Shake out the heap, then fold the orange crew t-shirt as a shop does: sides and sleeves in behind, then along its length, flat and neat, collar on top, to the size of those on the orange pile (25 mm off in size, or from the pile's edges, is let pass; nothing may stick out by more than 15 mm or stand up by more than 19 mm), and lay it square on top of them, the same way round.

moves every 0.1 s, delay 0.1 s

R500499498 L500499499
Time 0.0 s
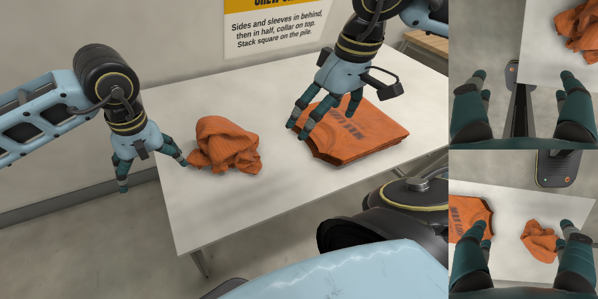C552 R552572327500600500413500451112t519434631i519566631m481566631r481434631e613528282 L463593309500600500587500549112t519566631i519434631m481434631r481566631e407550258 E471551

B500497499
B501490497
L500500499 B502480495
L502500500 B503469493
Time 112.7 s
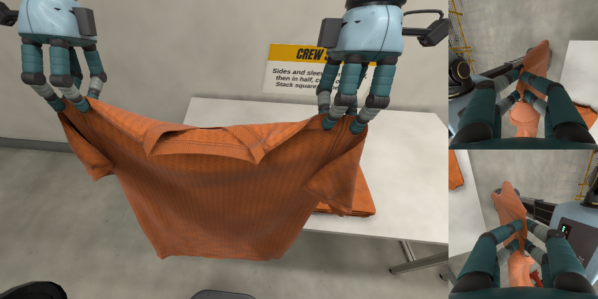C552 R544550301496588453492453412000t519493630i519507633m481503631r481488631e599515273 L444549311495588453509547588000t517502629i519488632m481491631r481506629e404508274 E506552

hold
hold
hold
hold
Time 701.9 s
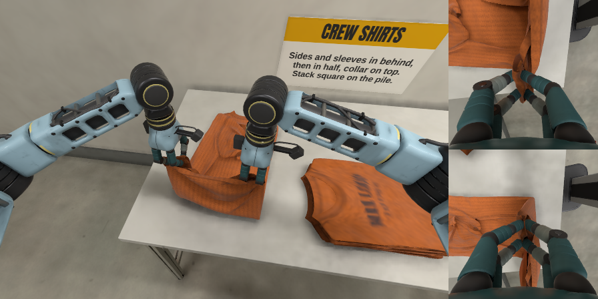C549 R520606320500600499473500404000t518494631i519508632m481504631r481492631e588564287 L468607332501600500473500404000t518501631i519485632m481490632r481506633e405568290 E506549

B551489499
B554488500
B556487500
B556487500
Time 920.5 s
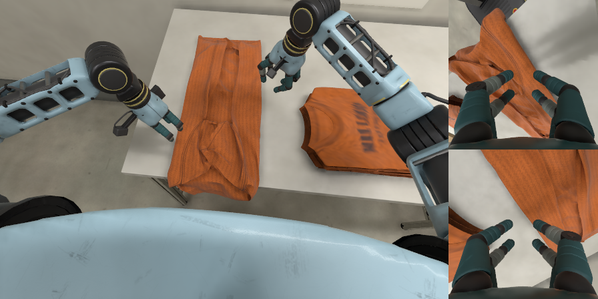C567 R539615356489598517423481560030t519476631i519523631m481523631r481477631e590576286 L466620318523597500424518563030t518523631i519477631m481477631r481523631e388569275 E506566

L542507510499497508500
L542509509499497508500
L541510508499498508500
L540513507500498508500
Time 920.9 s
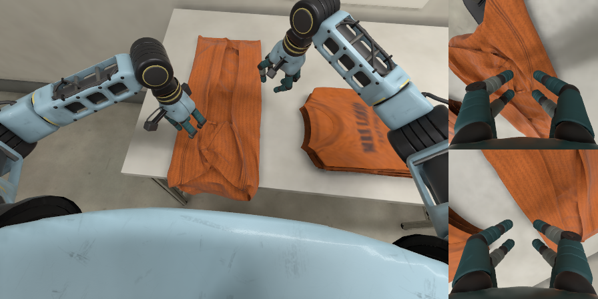C567 R539615356489598517423481560030t519476631i519523631m481523631r481477631e590576286 L479623321514599499421512560030t518523631i519477631m481477631r481523631e402577286 E506566

L539514506500498508500
L533514505500499507500
L526511503500499505500
L516507501
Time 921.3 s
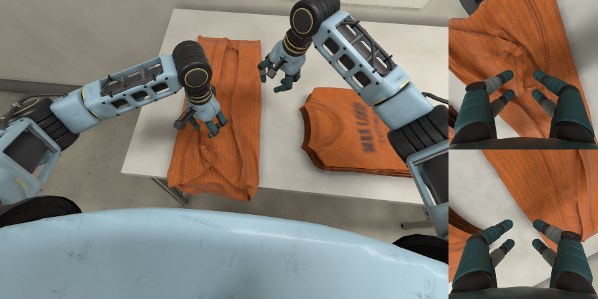C567 R539615356489598517423481560030t519476631i519523631m481523631r481477631e589576286 L491628324505600498419506558030t518523631i519477631m481477631r481523631e417581294 E506566

hold
L502500499501500501500
hold
hold
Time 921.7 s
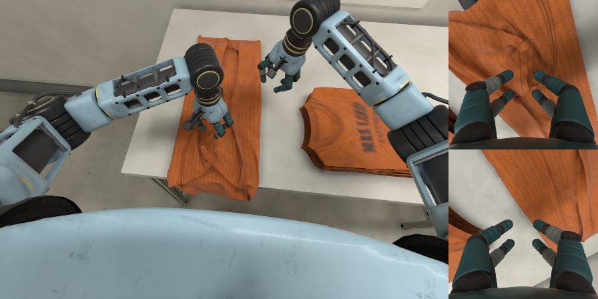C567 R539615356489598517423481560030t519476631i519523631m481523631r481477631e590576286 L494629324503600498419504558030t518523631i519477631m481477631r481523631e422582296 E506566

hold
L498507497500500499500
L496514494
L494520492
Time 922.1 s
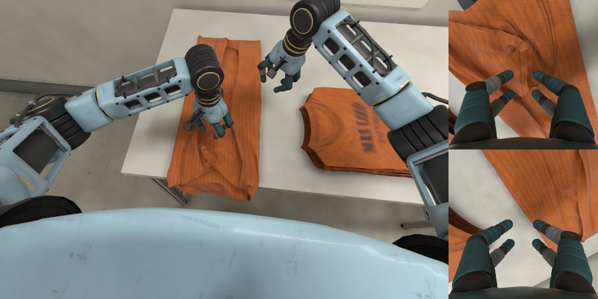C567 R539615356489598517423481560030t519476631i519523631m481523631r481477631e589576286 L494630324503600498419504558030t518523631i519477631m481477631r481523631e422582296 E506566

L494522492
L496520494
L498517495
L499511497
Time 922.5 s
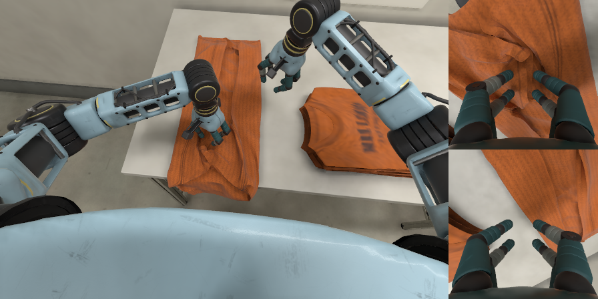C567 R539615356489598517423481560030t519476631i519523631m481523631r481477631e590576286 L492637321504600498419504558030t518523631i519477631m481477631r481523631e420584293 E506566

hold
hold
L500500499
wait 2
Lt500495500i500505500m500504500r500496500
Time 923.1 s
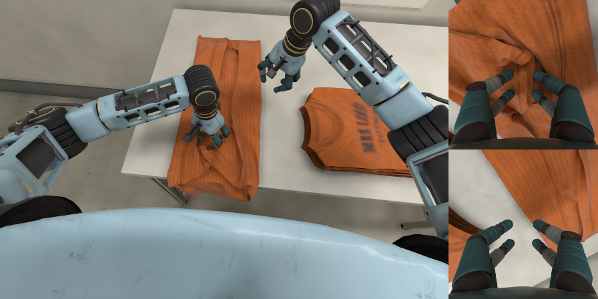C567 R539615356489598517423481560030t519476631i519523631m481523631r481477631e590576286 L492639321504600498419504558030t518523631i519477631m481477631r481523631e420585293 E506566

L501499499
Lt500495500i500505500m500504500r500496500
Lt500495500i500505500m500504500r500496500
Lt500495500i500505500m500504500r500496500
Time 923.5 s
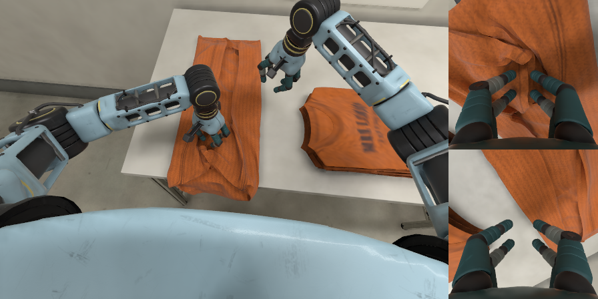C567 R539615356489598517423481560030t519476631i519523631m481523631r481477631e590576286 L492639321504600498419504558020t518518631i519482631m481481631r481519631e420585293 E506566

Lt500495500i500505500m500504500r500496500
Lt500495500i500505500m500504500r500496500
Lt500495500i500505500m500504500r500496500
Lt500495500i500505500m500504500r500496500
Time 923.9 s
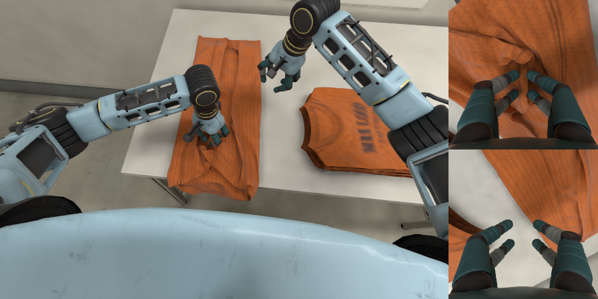C567 R539615356489598517423481560030t519476631i519523631m481523631r481477631e590576286 L492639321504600498419504558008t518512631i519487631m481485631r481515631e420585293 E506566

Lt500495500i500505500m500504500r500496500
Lt500495500i500505500m500504500r500496500
Lt500495500i500505500m500504500r500496500
Lt500494499i500506499m500499500r500501500
Lt500493499i500507499
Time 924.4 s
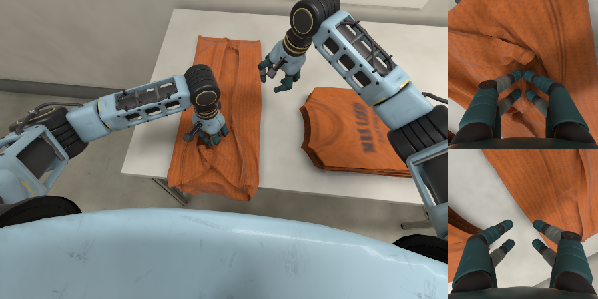C567 R539615356489598517423481560030t519476631i519523631m481523631r481477631e590576286 L492639321504600498419504558000t518507632i519491632m481490631r481510631e420585293 E506566

Lt500497499i500504498m500501500r500499500
Lt500490495i500516492m500513495r500487495
Lt500482490i500527484m500525488r500476488
Lt500477485i500535476m500530481r500470481
Lt500477486i500534477
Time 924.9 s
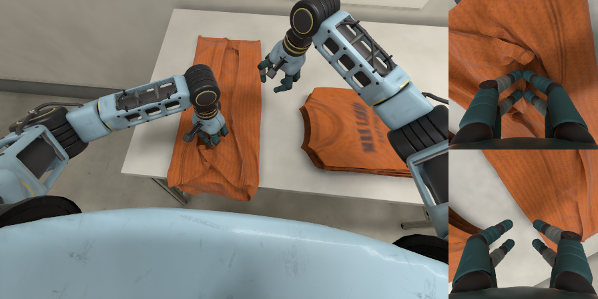C567 R539615356489598517423481560030t519476631i519523631m481523631r481477631e590576286 L492639321504600498419504558000t519504631i519492632m481492630r481508630e420585293 E506566

hold
Lt500480488
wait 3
L499497499
L499494499
L498490499
L497489499500500501500
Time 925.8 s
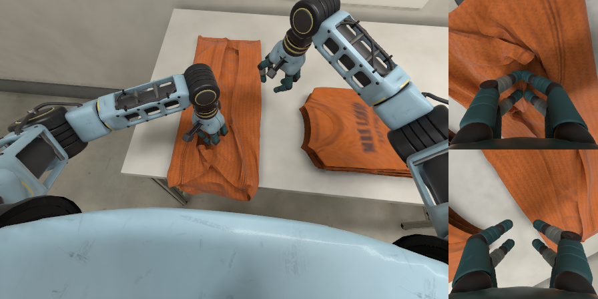C567 R539615356489598517423481560030t519476631i519523631m481523631r481477631e590576286 L492638321504600498419504558000t518503630i519493632m481492630r481508630e420585293 E506566

L495490500
L494493500
L492496500
L490499500
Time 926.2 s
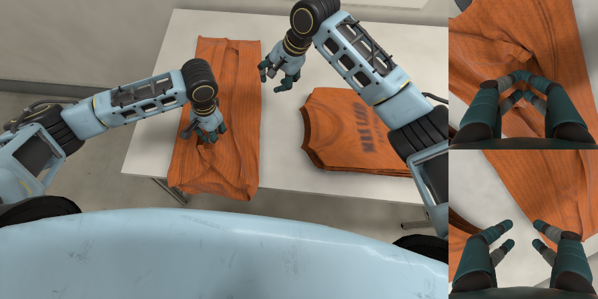C567 R539615356489598517423481560030t519476631i519523631m481523631r481477631e590576286 L491635321503600498419504558000t518503630i519493632m481492630r481508630e419584293 E506566

L490500500
L491501500
hold
hold
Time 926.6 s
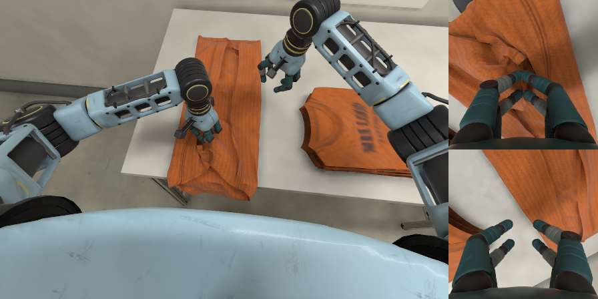C567 R539615356489598517423481560030t519476631i519523631m481523631r481477631e590576286 L488635322503600498419504558000t518503630i519493632m481492630r481508630e416583292 E506566

L499500499
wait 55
R498501492500498500500t500505500i500496500m500495500r500505500
R496503485499495500500
R492506474499490499500t500505500i500496500r500505500
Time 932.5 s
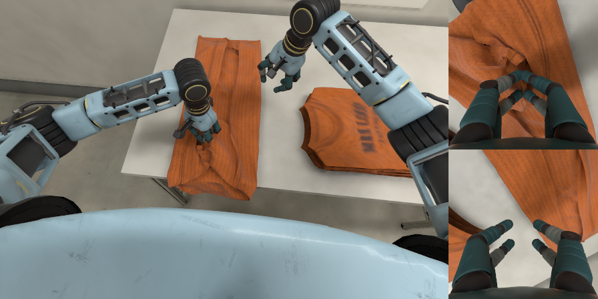C567 R538615355489598517422481560029t519477631i519523631m481522631r481478631e590576286 L487636322503600498419504558000t518503630i519493632m481492630r481508630e415583292 E506566

R490508466498487499500t500505500i500496500m500495500r500505500
R487510461498485499500t500505500i500496500m500495500r500505500
R487512460498484499500t500505500i500496500r500505500
R486513460498484499500t500505500i500496500m500495500r500505500
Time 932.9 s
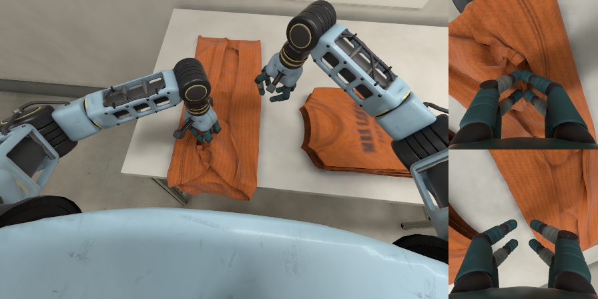C567 R536618346488598514415483550017t519484631i519518631m481516631r481484631e593579283 L487636322503600498419504558000t518503630i519493632m481492630r481508630e415583292 E506566

R486514460498483499500t500505500i500496500m500495500r500505500e508506490
R485514460497483499500t500505500i500496500r500505500
R485515459497483499500t500505500i500496500m500495500r500505500
R483515457498483499500t500505500i500496500m500495500r500505500
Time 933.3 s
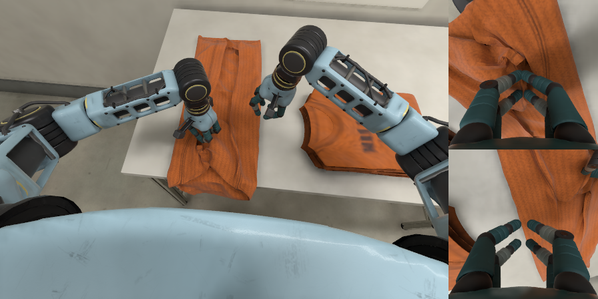C567 R531622333487599510407485533007t519490631i519513631m481511631r481489631e596581279 L487636322503600498419504558000t518503630i519493632m481492630r481508630e415583292 E506566

R482517455498483500500t500504500i500496500m500495500r500505500
R483518459498483500500i500501500m500495500
R485521464497484500500t500505497i500493497m500492496r500508496
R488525475498486500500t500512494i500482491m500481490r500519490
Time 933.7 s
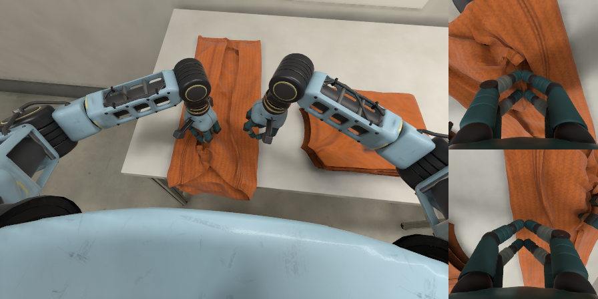C567 R525628319486599506402486515000t519495631i519510631m481507631r481493632e597584275 L487636322503600498419504558000t518503630i519493632m481492630r481508630e416583292 E506566

R490529485499490500500t500518489i500472484m500472482r500528481
R494529494499494500500t500519489i500471482m500471480r500530480
R497526497
R499517499
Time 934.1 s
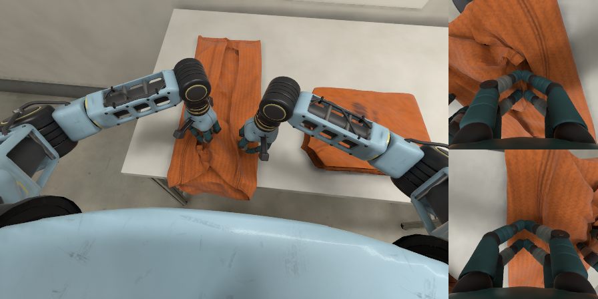C567 R522637313486599502401486502000t519497630i519507630m481505631r481495631e596587274 L487636322503600498419504558000t518503630i519493632m481492630r481508630e416583292 E506566

hold
hold
hold
hold
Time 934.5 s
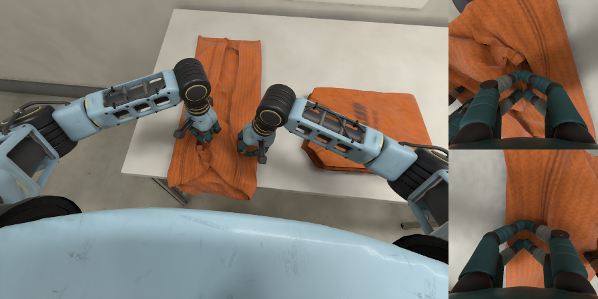C567 R522641313486599501401486502000t519498630i519507630m481505630r481495631e595589273 L487636322503600498419504558000t518503630i519493632m481492630r481508630e416583292 E506566

hold
hold
R499500499
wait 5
L498500499
L496500499
L494501500
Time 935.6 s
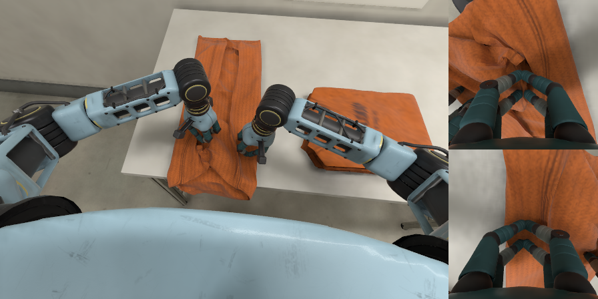C567 R521641313486599501401486502000t519498630i519507630m481505630r481495631e595589273 L487636322503600498419504558000t518503630i519493632m481492630r481508630e415583292 E506566

L492502500500500499500
L490503501
L490503500
L491503500
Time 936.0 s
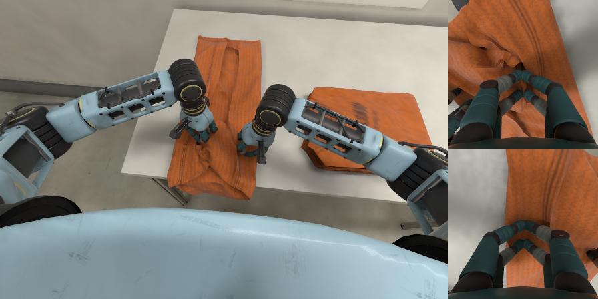C567 R521641313486599501401486502000t519498630i519507630m481505630r481495631e595589273 L484637322504600498419504558000t518503630i519493632m481492630r481508630e413583291 E506566

L493502500
L496501500
hold
hold
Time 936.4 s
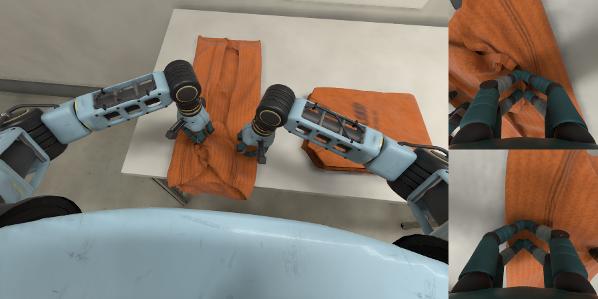C567 R521641313486599501401486502000t519498630i519507630m481505630r481495631e595589273 L482637322504600498419504558000t518503630i519493632m481492630r481508630e411583290 E506566

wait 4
L501497499
L503494499
L505489499
L507486498
L508485498
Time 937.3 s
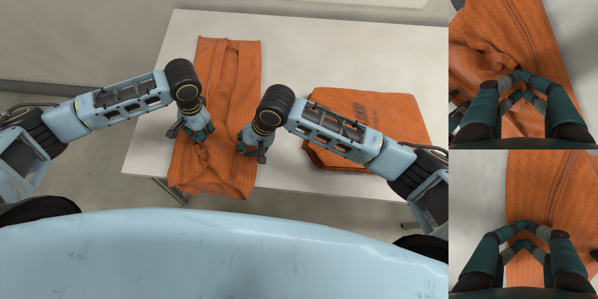C567 R521641313486599501401486502000t519498630i519507630m481505630r481495631e595589273 L483636322504600498419504558000t518503630i519493632m481492630r481508630e412583291 E506566

L509484498
L509484498500501498500
L510484498500500496500
L510484497500500494500e499495503
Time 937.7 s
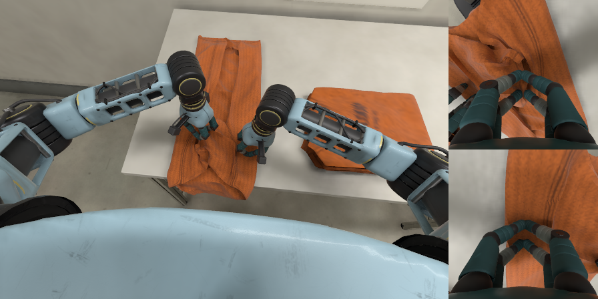C567 R521641313486599501401486502000t519498630i519507630m481505630r481495631e595589273 L486631322504600498419505558000t518503630i519493632m481492630r481508630e414582292 E506566

L509485497500500493500
L508487497499500494500r500471482
L506490498499500495500
L504493498
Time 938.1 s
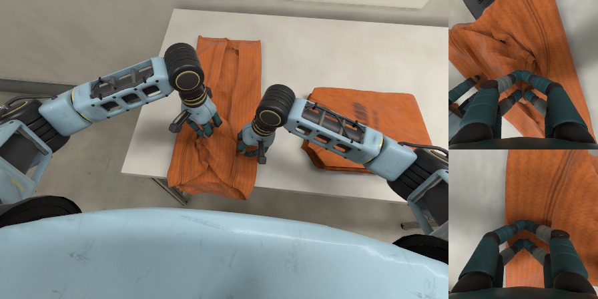C567 R521641313486599501401486502000t519498630i519507630m481505630r481495631e595589273 L489626321511599498419510558000t518503630i519493632m481492630r481508630e413580293 E506566

hold
hold
hold
hold
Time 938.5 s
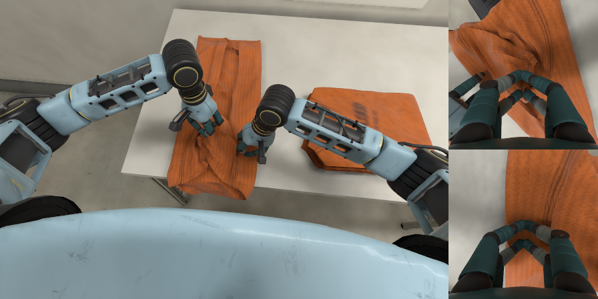C567 R521641313486599501401486502000t519498630i519507630m481505630r481495631e595589273 L490624321514599497420513558000t518503630i519493632m481492630r481508630e413580293 E506566

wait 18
L497502499500500501500
L494505499501500502500
L491510499501500504500
L489513500501500506500
L489516500500500506500
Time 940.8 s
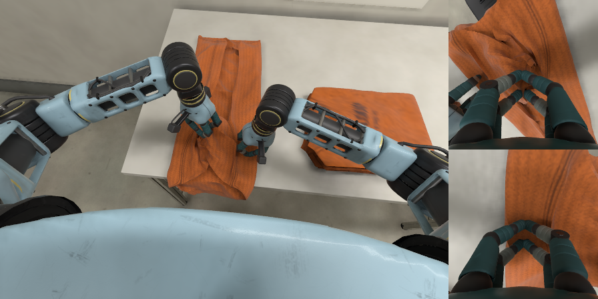C567 R521641313486599501401486502000t519498630i519507630m481505630r481495631e595589273 L488626321511599498419510558000t518503630i519493632m481492630r481508630e412580293 E506566

L491518499500500505500
L493520499500500504500
L495520498501500503500
L497518499501500502500
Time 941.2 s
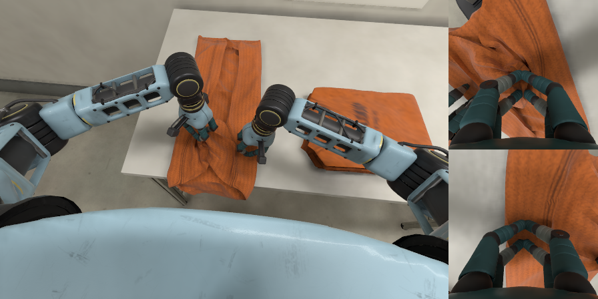C567 R521641313486599501401486502000t519498630i519507630m481505630r481495631e595589273 L485633321505600497419506558000t518503630i519493632m481492630r481508630e412581292 E506566

L498514499
L499509499
hold
hold
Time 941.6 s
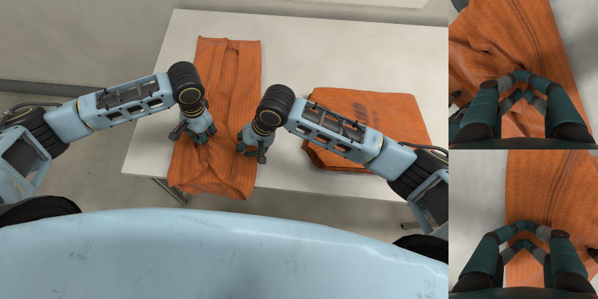C567 R521641313486599501401486502000t519498630i519507630m481505630r481495631e595589273 L484637321504600498419504558000t518503630i519493632m481492630r481508630e412583291 E506566

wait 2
L499499500500500501500t500483490i500529481m500526484r500474484
L497499501t500496496i500513491m500512493r500488493
L496499502t500512500i500494498m500494499r500505499
L495499503t500517501i500487500m500488501r500512501
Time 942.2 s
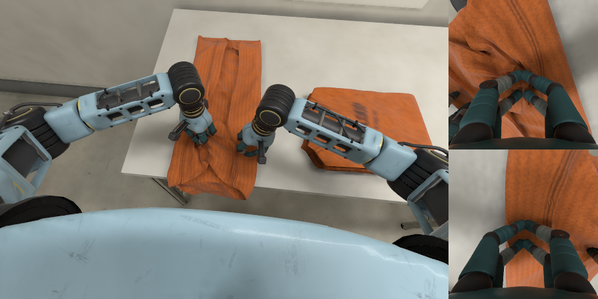C567 R521641313486599501401486502000t519498630i519507630m481505630r481495631e595589273 L484637321503600498419504558000t518504630i519493631m481492630r481508630e412583291 E506566

L495499503i500487501m500486501r500514501
L495499503m500490501r500510501
L495500503m500496500r500504500
L495499503
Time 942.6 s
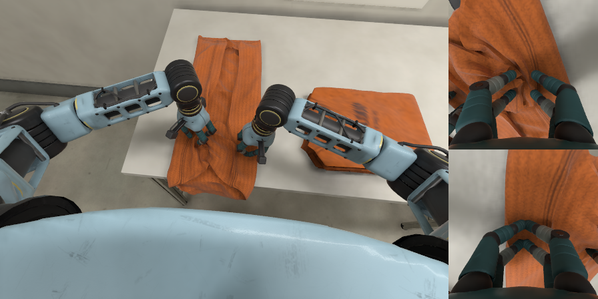C567 R521641313486599501401486502000t519498630i519507630m481505630r481495631e595589273 L482637323503600498419504558022t518520631i519481631m481479631r481521631e412582291 E506566

R500495499 L495496503m500501500r500499500
R501490499 L495491502
R502481499 L495484502501500498500
R504473499 L495477501501499496500
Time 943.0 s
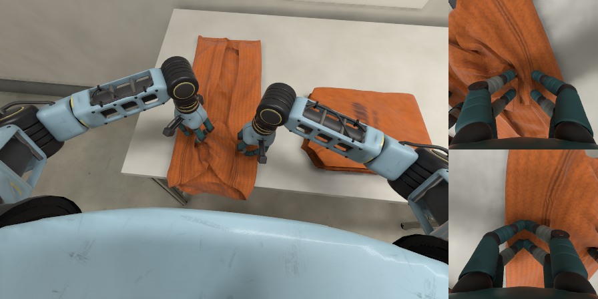C567 R522639312486599501401486502000t519498630i519507630m481505630r481495631e595588273 L480636324503600498419504558024t518520631i519480631m481480631r481520631e411581290 E506566

R507468501 L492471501501497494500
R512466503 L488469501500494493500
R517469505 L482471501498491492500
R520471507 L477475501497490491500
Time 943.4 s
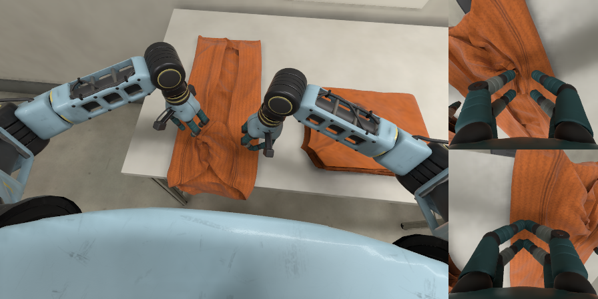C567 R524629313486599502401486502000t519498630i519507630m481505630r481495631e597585274 L478627324510600499417509555024t518520631i519480631m481480631r481520631e406578289 E506566

R522477507 L474480501497489492500
R521481506 L473486502497489493500
R518487505 L477491501498490495500
R514491503 L481494501498492496500
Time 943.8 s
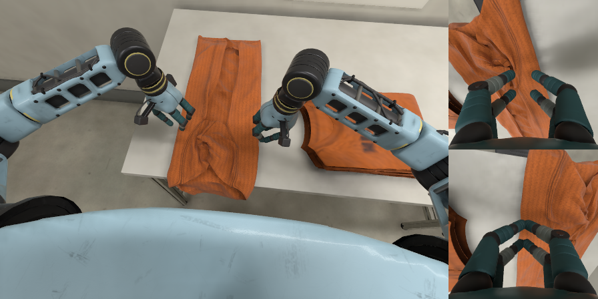C567 R531622316486599501401486501000t519498630i519507630m481505630r481495631e602581274 L469620325519598498412518544024t518520631i519480631m481480631r481520631e397574284 E506566

hold
L494498500
hold
hold
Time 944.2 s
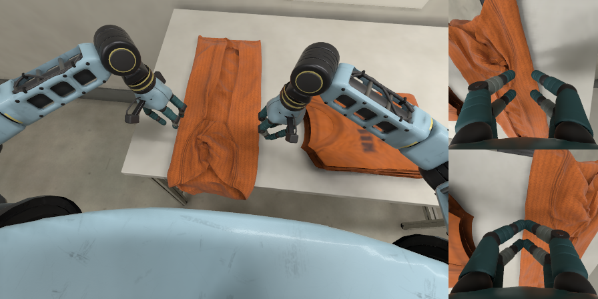C567 R534620316486599501401486501000t519498630i519507630m481505630r481495631e604580273 L466619326522598498410521539024t518520631i519480631m481480631r481520631e393572280 E506566

hold
R499500499500503500500t499517490m500472481r500528481 L501500499500502501500t500505500i500494500m500494501r500506501
R498500500500507499500t499508494i500482489m500482488r500518488 L502500499501505501500
R496500501499513499500t500491500i500502499m500503498r500497498 L503500499501509502500m500495500r500505500
R495500501499518499500t500479501i500516501m500518500r500481500 L503500499502513502500i500498500
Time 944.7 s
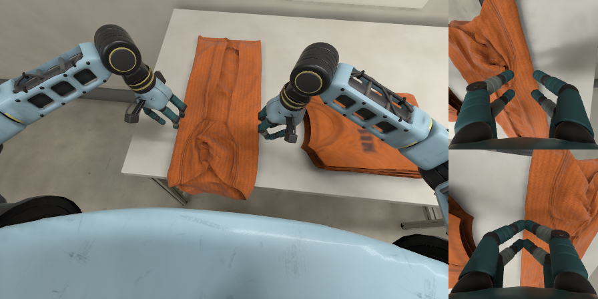C567 R533620317486599502401486504000t519497630i519507630m481505630r481495631e603580274 L466619326521598498411521540031t518524631i519476631m481477631r481523631e393572281 E506566

R494500501499520499500t500479502i500519502m500520501r500480501 L503501499502515503500
R494500501499521498500 L504501499502516503500
R494501501498521498500 L504501498502516503500
R494501502498522498500 L504501498502516503500
